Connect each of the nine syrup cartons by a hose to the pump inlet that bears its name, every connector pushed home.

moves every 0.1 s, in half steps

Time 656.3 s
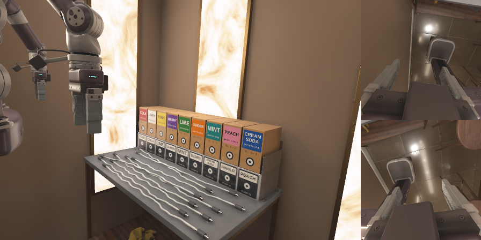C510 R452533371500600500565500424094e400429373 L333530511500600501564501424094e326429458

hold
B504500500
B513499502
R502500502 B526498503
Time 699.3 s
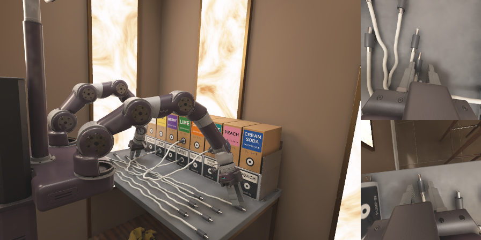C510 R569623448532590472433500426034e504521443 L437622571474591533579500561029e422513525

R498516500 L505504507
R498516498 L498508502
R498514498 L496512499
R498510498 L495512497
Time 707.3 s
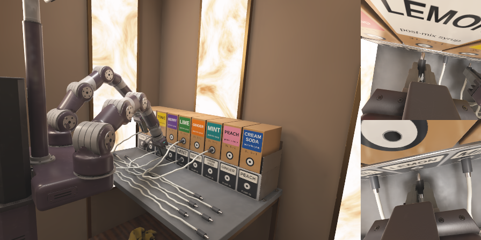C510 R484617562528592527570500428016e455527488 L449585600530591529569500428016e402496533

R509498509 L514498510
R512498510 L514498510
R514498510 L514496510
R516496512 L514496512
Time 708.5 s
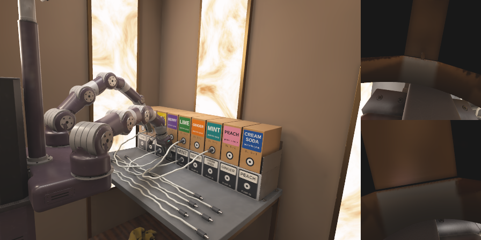C510 R489617567525594523570499429016e459542490 L455585606528592527569500428016e407504538

hold
R515498516 L516498512
R509498509 L511498506
R502498502 L504498499
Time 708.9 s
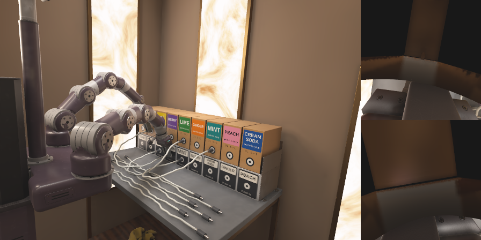C510 R489617567526594524570499429016e459539490 L455585606529592528569500428016e407503537

R497498496506500497518 L499498494503502495518
R497498494 L499498492
hold
L495494495502500500500
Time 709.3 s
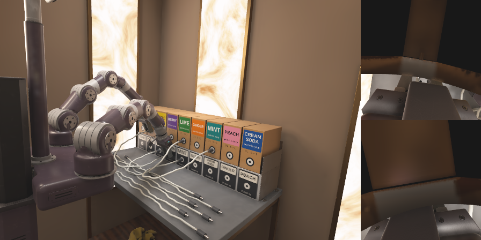C510 R489617566527593526570500428034e458534489 L455586605530591528569500427034e406501536

R495494495 L495492495
R493490493 L495488493
R490482487 L490482487
R477472473500502500500 L476470478500494500500
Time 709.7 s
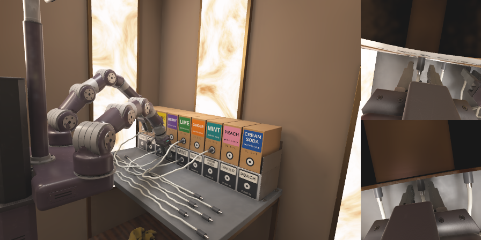C510 R488615565527593526570500429034e457531489 L453584604530591529569500427034e404499534

R461464460500504500500 L462462466500488500500
R444462444500508500500 L451468459500480500500
R432466432500512500500 L447484458500472500500
R427470425500512500500 L448502468500466500500
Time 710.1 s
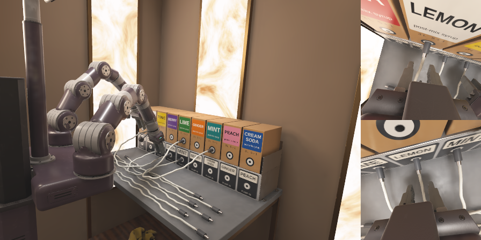C510 R477608555529592525566500425034e451515483 L444578597527591533578500437034e399490527

R425472423500514500500 L451514475500462500500
R429474422498514500500 L454520479500462502500
R437476421498516500500 L454520479500462502500
R463482419498522500500 L452520479500460500500
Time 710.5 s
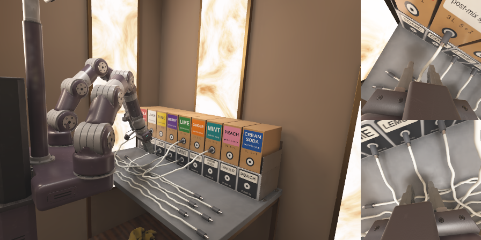C510 R463603540531592523559500419034e442502474 L434582593517591539592500460034e397487523

R494488414500528500500 L452520479500460500500
R528496410500532500500 L452520479500460502500
R550502409500536500500 L454520477500460502500
R562504407498538500500 L454520477500460500500
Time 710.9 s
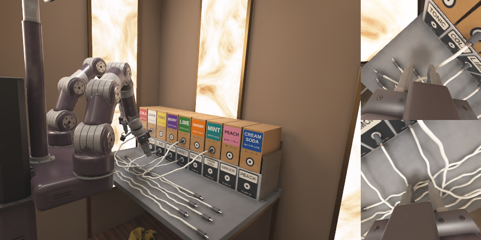C510 R466602522536592516540501408034e442496466 L424587589505591542599500488034e396487521

R564504405498540500500 L452520477500460500500
R564502405500540498500 L450520478500460500500
R564502405500540498500 L452520477500460500500
R564504405500540498500 L452520477500460502500
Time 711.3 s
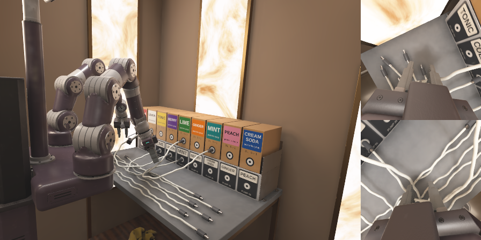C510 R479602503539592506513501401034e448492459 L414592585494591542599499516034e395489520

R564504407500538498500 L452522479500460502500
R564504407500538498500 L455526483500460500500
R562502405498540498500e534494474 L455528485500460500500
R562502405497540496500e537494478 L455530485500460500500
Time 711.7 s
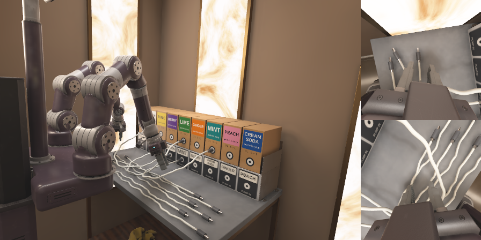C510 R492603484539592495486501401034e455491453 L404597582482591538590499544034e394492521

R562504407497540496500 L455530487500462502500
R566506418499538496500 L455530487500462502500
R570512430500538498500 L457530487500462500500
R577524453498540498500 L457530485500462500500
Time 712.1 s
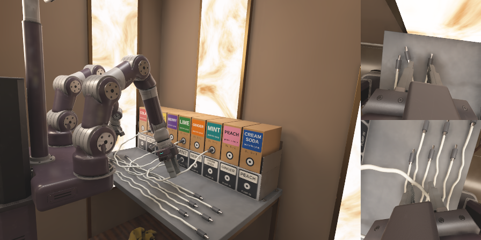C510 R505605468537592484460501408034e463492448 L395604579472591531574500567034e394496525

R585534476498540498500 L457530487500462500500
R588542492497538496500 L457532487500462502500
R583540499499534496500 L462526488500464502500
R565532500500526498500 L470520489500474500500
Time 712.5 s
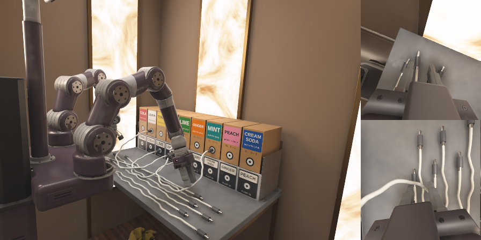C510 R522613466532591474437500422034e477502453 L387611577464591522554500584034e393501529

R544520499500518498500 L480510491502484500500
R522510498 L489504494502492500500
hold
L500498498
